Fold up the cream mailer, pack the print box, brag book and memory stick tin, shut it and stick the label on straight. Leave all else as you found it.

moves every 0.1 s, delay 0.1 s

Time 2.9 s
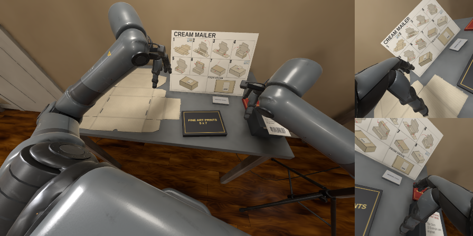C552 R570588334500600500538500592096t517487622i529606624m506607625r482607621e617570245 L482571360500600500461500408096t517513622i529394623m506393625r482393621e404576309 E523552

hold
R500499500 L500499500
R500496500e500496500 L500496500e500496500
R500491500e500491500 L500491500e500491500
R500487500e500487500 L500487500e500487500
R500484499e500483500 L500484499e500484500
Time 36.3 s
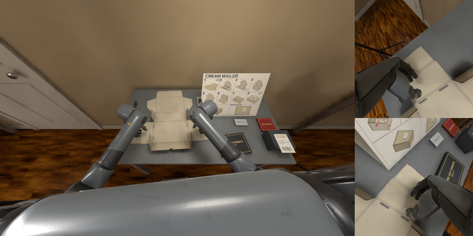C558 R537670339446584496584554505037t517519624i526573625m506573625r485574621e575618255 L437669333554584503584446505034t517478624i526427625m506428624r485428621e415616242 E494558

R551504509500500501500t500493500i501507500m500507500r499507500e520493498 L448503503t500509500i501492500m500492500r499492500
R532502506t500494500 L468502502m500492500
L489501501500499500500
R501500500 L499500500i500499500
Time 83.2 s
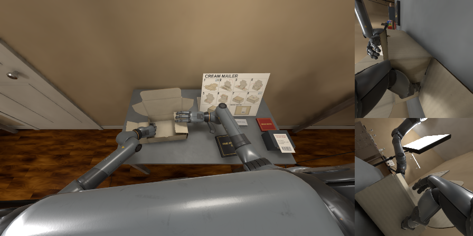C558 R506661346424560525435429473085t516495623i528597624m506597624r483597621e573616264 L455679341491568573401498490000t517463623i524449625m506450623r487452620e401610231 E494558

Rt501505501
R498501501i500499500r500497500
R498502501500499500500i500498500m500498500r500498500
R498503501t500503500i500496500m500497500r500497500
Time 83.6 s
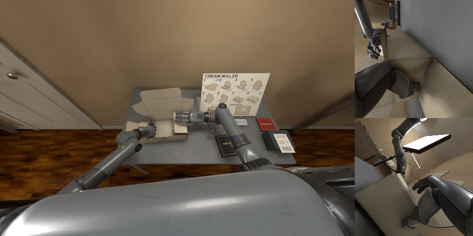C558 R505661346424560525435429473083t517497623i528596624m506597624r483595621e573616265 L455679341491568573401498490000t517463623i524449625m506450623r487452620e401610231 E494558

R497504502501498500500t500506501i500497501m500499500r500495500
R497504502t500508501i500497501m500499500 Li499516492m500505497r500504498
R498504502500498500500t500509501i500496501m500498500r500496500
R497504501500498500500r500497500
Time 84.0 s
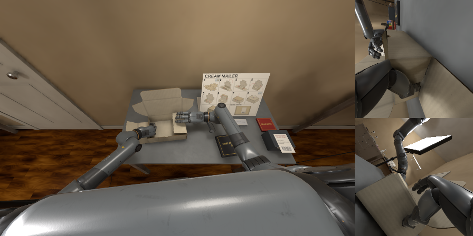C558 R505662346423560524436429471076t516500624i528592625m506595624r483591621e572616267 L454679341491568572401497490000t517463623i524449625m506450623r487452620e401610231 E494558

R496505502501499499500i500498500
R496506502501500497500
R496506501501500495500
R497506501502501494500 L498508498
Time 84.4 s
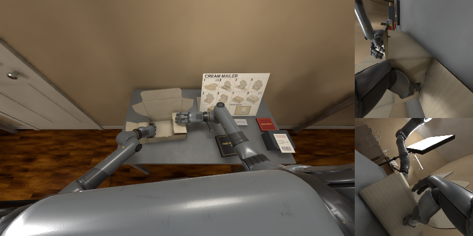C558 R505664347426563525433433469073t515502624i527590625m506593624r484589621e572616267 L454680341490568572401497489000t517463623i524449625m506450623r487452620e402610231 E494558

R497507501502501493500
R497507501502501494500t501506500i500498500m500499500
R497504501501501496500r500499500
Ri500497500m500498500r500498500
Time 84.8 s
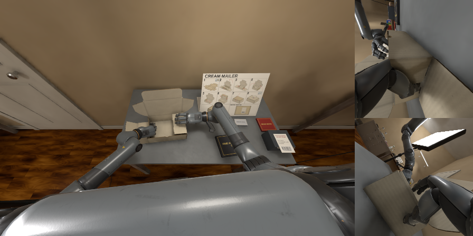C558 R505667347432568528427440468069t516505624i527589625m506592624r484589621e573616266 L454680341490569572401497489000t517463623i524449625m506450623r487452620e402610231 E494558

Rt501504500i500497500m500497500r500497500
Rt501505500i500497500
hold
hold
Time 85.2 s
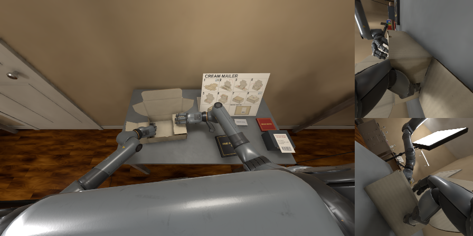C558 R505667347432568528426440468066t516506623i527587625m506590625r484586621e573616265 L454680341490569572401497489000t517463623i524449625m506450623r487452620e402610231 E494558

hold
R497504501501501496500
R497507502502502491500
R498507502502503489500t501506500i500497500m500498500r500497500
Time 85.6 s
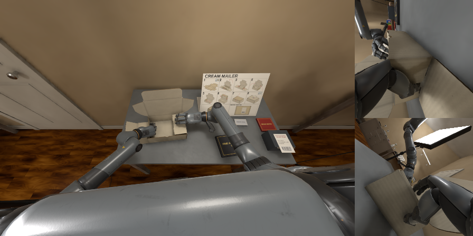C558 R505668347437572530422446469064t516508623i527587625m506590625r484586621e574616264 L454680341490569572401497489000t517463623i524449625m506450623r487452620e402610231 E494558

R498507502502504488500i500496500m500497500
R498507503502504488500t500505500m500497500r500497500
R499507503502504489500t500504500i500495500m500497500r500497500
R499507502502504489500t500504500i500495499m500497500r500496500
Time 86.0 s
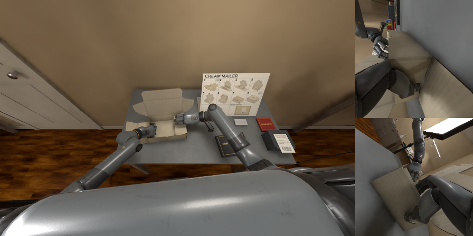C558 R505671348452581535412461472056t516512623i527584625m506587625r484582621e576616262 L455680341490569572401497489000t517463623i524449625m506450623r487452620e402610231 E494558

R500507501502504489500t500504500m500497500
R500506501502504489500t500505500i500496500m500496500r500496500
R500506501502505490500t500505500i500497500m500496500
R500505501502505490500t501505500i500496500m500496500r500497500
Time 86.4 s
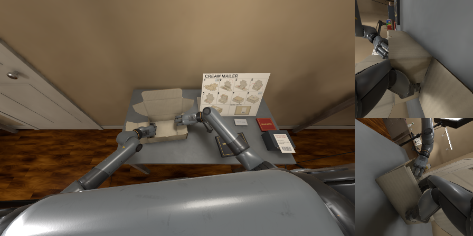C558 R506674349468586541406476477047t516517623i527580625m506582625r485578621e577616260 L455680341490569572401497489000t517463623i524449625m506450623r487452620e402610231 E494558

R501504502502504491500t501504500i500496500m500496500r500497500
R501504502502504491500t501504500i500495500r500496500
R502505501501505492500t500504500i500495500m500497500r500496500
R502504501500504494500t500505499i500494499m500497499r500496500
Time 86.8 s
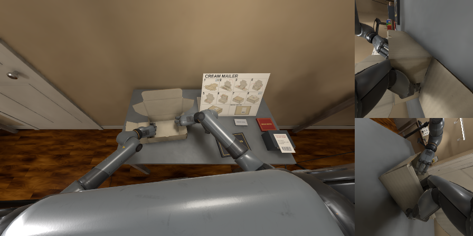C558 R507675349482588544402489483039t517522623i526577625m506578625r485574621e577617258 L455680341490569572401497489000t517463623i524449625m506450623r487452620e402610231 E494558

R502503501500502496500t500505499i500494499m500496499r500497500
R502502501t500506499i499493500m500496500r500497500 Lm500504498r500505497
R503502501500499500500t501506499i499493500m500496500
R504502502500499501500t501506499i499492499m500497500r500498500
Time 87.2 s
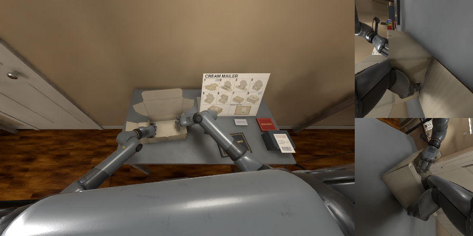C558 R508676349485588544402492484029t517528622i526574625m506574624r485570621e577617257 L455680341490569572401497489000t517463623i524449625m506450624r487452620e403610231 E494558

R504502502t501506499i499491499m500496500r500497500
R503501502500500501500t500506499i499489498m500496500r500497500
Rt500506499i499488498m500496500r500497500
Rt500507498i499487498m500495499r500497500
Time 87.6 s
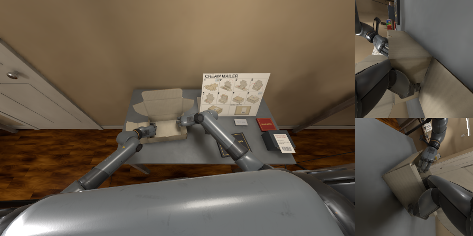C558 R509676349484588544402490484022t518533622i526573625m506571624r486567621e577617257 L455680341490569572401497489000t517463623i524449625m506450624r487452620e403610231 E494558

Rt501508498m500495499
R502501502t501510497i499486497m500494498
R502502502501500499500t501511497i499486497r500498499
R501503502505502498500t501512496i499485496m500494498
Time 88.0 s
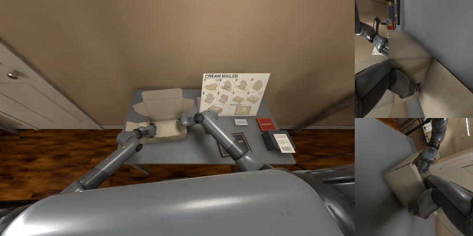C558 R509676349484588545402491484019t517535621i526571625m506569624r486566621e577617257 L455680341490569572401497489000t517463623i524449625m506450624r487452620e403610231 E494558

R501504502510503496500t502512496i499485496r500498499
R500504502513504495500t502513495i499485496m500494498
R500505503513504496500t503513496r500498500
R500505503509502498500t503513496i499486497m500494499
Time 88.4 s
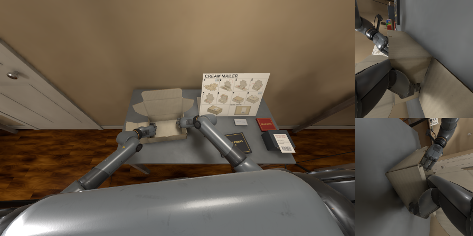C558 R509677350492580559401499488013t517537621i525567624m506566623r486565620e576618251 L455680341490569572401497489000t517463623i524449625m506450624r487452619e403610231 E494558

R500505503t503514496i499487497
R500506503t503515494i499486496m500494498r500498500
R500506503t504517493i499486496m500494498
hold
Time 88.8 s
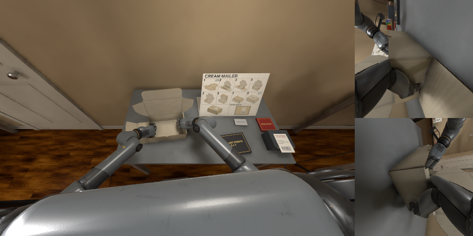C558 R509678350492578562401499488009t516539620i525564624m506564623r486563620e575618250 L454680341490569572401497489000t517463623i524449625m506450624r487452619e402610231 E494558

Rt505518493i499486496m500494498r500497499
R499505502t505519492m500494498
hold
hold
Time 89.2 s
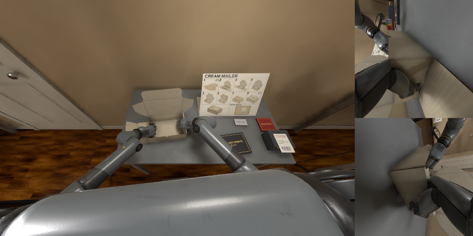C558 R509678350492578562401499488008t516539621i525563624m506563623r486563620e575618250 L454680341490569572401497489000t517463623i524449625m506450624r487452619e402610231 E494558

R499503503
R498501502
hold
hold
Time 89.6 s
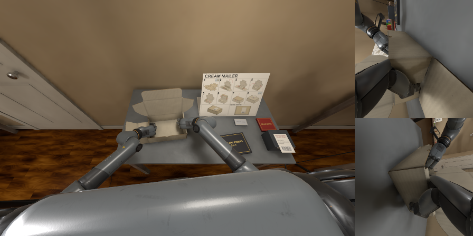C558 R509678350492578562401500488008t516539621i525563624m506563623r486562620e575618249 L454680341490569572401497489000t517463623i524449625m506450624r487452619e402610231 E494558

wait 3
R499507502t505515495i499489497m500495499 Lt503477491i499513494m500503499r500504498
R499512502t505512496i499491498m500496499r500499500 Lt503481492i499511495m500502499
R499514502t505510497i500493498m500497499 Lt502483494i499510496m500501500r500503498
R500516502499500499500t502509497i499493498m500499500 Lt502485494i499509496
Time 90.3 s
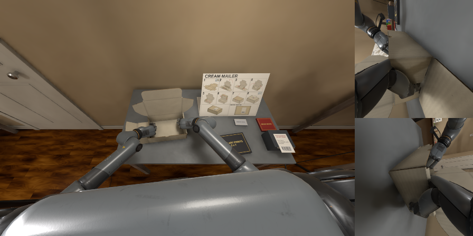C558 R509678351492578562401499488006t517538621i525561624m506561623r486562620e575618251 L454680342490569572401497489000t517463623i524448625m506449624r487452620e403610231 E494558

R500518501t501508497i500495498 Lt502486495
R501519501t501508498i500496499 Lt502487496i499509497r500503498
R501519501t501507498i500498499 Li499508497m500501499
Ri500498500m500501500 Lt502487496r500502499
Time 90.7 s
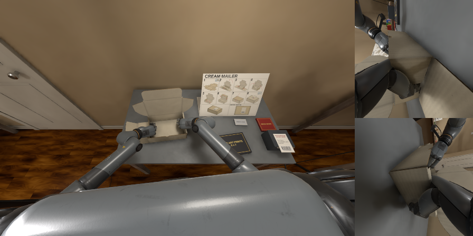C558 R509680351494579561401500490006t516537622i525558623m506561623r486562620e574619252 L455680342490568572401497489000t517464623i524448625m506449624r487452619e403610232 E494558

Rt502509498i500497500m500499500 Li499507497
Lt502487496
hold
R502517501
R502520501
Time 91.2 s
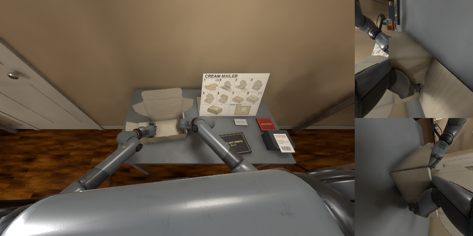C558 R509680351494580560401500490006t516536622i525558624m506560623r486562620e574619252 L455680342490568572401497489000t517464623i524448625m506449624r487452619e403610232 E494558

R502522501
R502524501t502510497i500496499m500499500
R502525501
R500503504499500500500 L500503504499500500500
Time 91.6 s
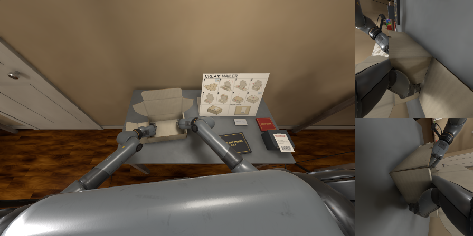C558 R508680351494580560400500490006t515536622i524557623m506560623r486562620e574619253 L454680342490568572401497489000t517464623i524448625m506449624r487452619e403611233 E494558

hold
hold
hold
hold
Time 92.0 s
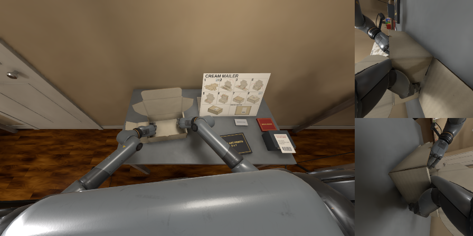C558 R509680351494581559400500491005t516536622i524558624m506560623r486562620e574619251 L455679342489569571401497488000t517464623i524448625m506449624r487452619e403611231 E494558

R501503499504498501500
R504503498506497501500 Lt501488496
Rm500498500
R503504497503498501500
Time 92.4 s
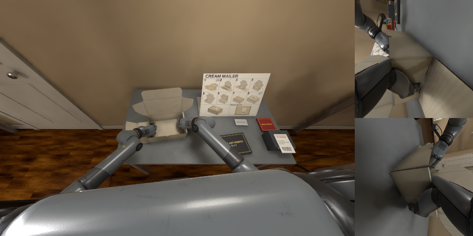C558 R509679351494579562401500489006t517536623i525558624m506560623r486562620e575618250 L455679342490569571401497488000t517463623i524448625m506449624r487452619e403611231 E494558

Rt500510497 Lr500502499
Ri500495498 Lm500501500
Rt500514496i499493498m500498499 L499503499t501491497i500505498r500501499
Rt501522491i499488496m500495498r500498500 L496503499t500497499i500502499m500501500r500501500
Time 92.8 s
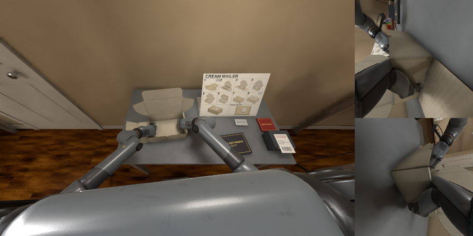C558 R509679350494579562401500490005t517536623i524558624m506559624r486562620e576618250 L455679342490569571401497489000t517463623i524448625m506449624r487452619e403611231 E494558

Rt502526488i499486494m500494497 L494503499t500501500i500499500m500500499r500499500
Rt502526488i499485494m500493497 L493503499t500501500i500499500m500499500r500499500
Rr500498500 L493502499t500501500i500498500m500497500r500498500
L494503499t500501500i500497500m500497500r500498500
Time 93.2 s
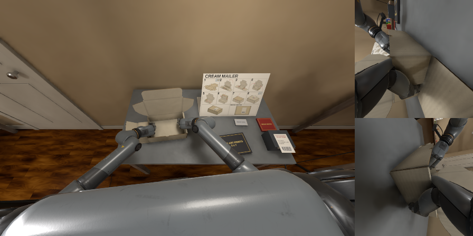C558 R509679350494579562401500490004t516537623i524557624m506558623r486560620e575618250 L453679341489570571401496488003t517467623i524447625m506448624r487449620e402610230 E494558

R502505499r500498499 L495500498t500501500
Rr500498499 L497487490t500507500i501489500m500490500r499491500
L501473483t500503500i500495500m500495501r499493501
L503465481501501499500t500507500i501491500m500491501r499490501
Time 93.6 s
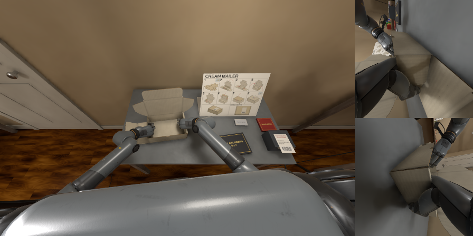C558 R510680350493579561401500489004t516538623i524557624m506558623r486559620e576618250 L452673337489569571401497488016t517471624i525439625m506440624r486443620e400608225 E494558

L501467483500501498500t500501500i500497500m500496500
L494477490496501495500t500504500i501495500m500494500r499492500
L487489497491501493500t500501500i500498500m500497500r500496500e473476511
L482493501490501491500t500502500i500497500m500496500r500496500
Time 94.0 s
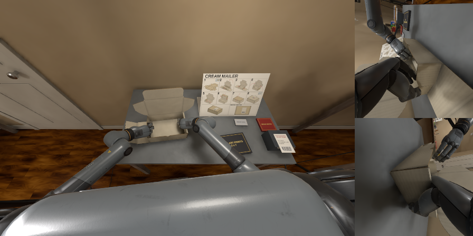C558 R509679350493579561401499489004t516538623i524557624m506558623r486559620e576618251 L449663332495574567401502489024t517475624i525434625m506434625r486434620e391600223 E494558

L482493502490501491500i500498500r500497500
L482493501489501491500i500498500
L483494500489500491500i500498500m500498500r500498500
L482494500489500491500m500499500
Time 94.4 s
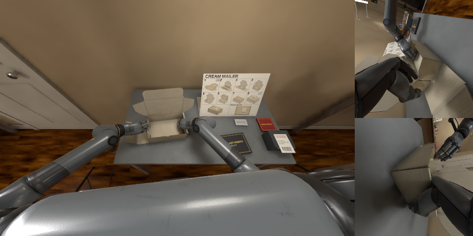C558 R509680350493579561401499489004t516538623i524557624m506558623r486559620e576618250 L442661331506584555402514489027t517475624i525432625m506432624r485431621e380585232 E494558

L483494500489501491500t500501500m500499500r500499500
L483493500489501490500i500499500
L483494500489501490500t500501500i500499500m500499500r500498500
L484494499489501491500t500501500m500499500
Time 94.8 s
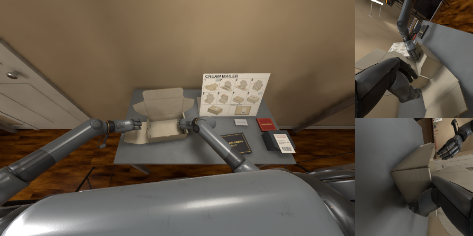C558 R509680350493579561401499489004t516538623i524557624m506558623r486559620e576618251 L434658330519590540404526488029t517476624i526430625m506431624r485430621e378582234 E494558

L483495500490501491500t500501500i500499500m500499500
L482499499493501489500m500499500
L480504499496501487500t500501500i500499500m500499500
L478510498500500486500
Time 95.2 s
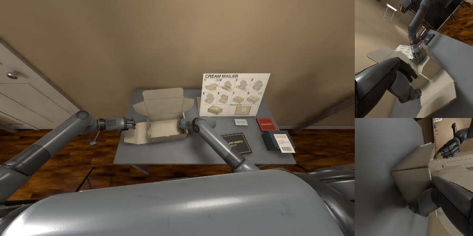C558 R509680350493579561401499489004t516538623i524557624m506558623r486559620e576618251 L427658329534589530409539486031t517477624i526429625m506429625r485429621e380586235 E494558

Rt501525488r500499500 L477514497503500485500t500501500
L477516496504500484500
L477515497504500484500t500501500m500499500r500499500e516518517
L477515498504500485500
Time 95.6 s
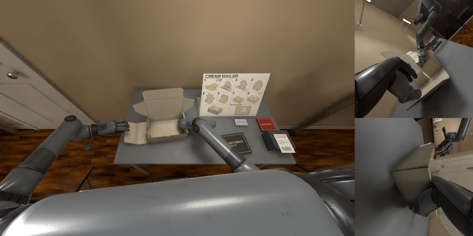C558 R509680350493579561401500489003t516538622i524557624m506558623r486559620e576618251 L417663328554576535421561489032t516477623i526429625m506429625r485429621e387596239 E494558

L479514498504499486500
L488510498502499491500
L497504499500500497500
hold
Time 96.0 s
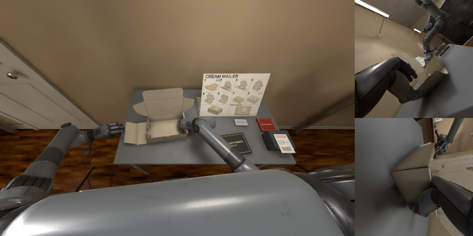C558 R509680350493579561401500489003t516538622i524557624m506558623r486559620e576618250 L412667328564566538431572491033t516478623i526429625m506428625r485428621e392599248 E494558

hold
hold
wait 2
L501501501
hold
